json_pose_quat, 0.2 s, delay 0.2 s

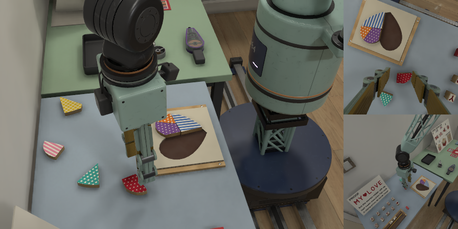R 562 483 869, -2 -2 -100, -23 97 -1, 64. Base. Camera 586 990 1511, -12 -69 -71, -99 17 1
{"arm": {"position": [0.562, 0.483, 0.869], "rotation": [0.009, 0.116, -0.993, 0.008], "gripper": 0.064}, "base": [0.000, 0.000, 0.000]}

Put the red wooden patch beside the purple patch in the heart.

{"arm": {"position": [0.571, 0.498, 0.854], "rotation": [0.001, 0.147, -0.989, -0.003]}}
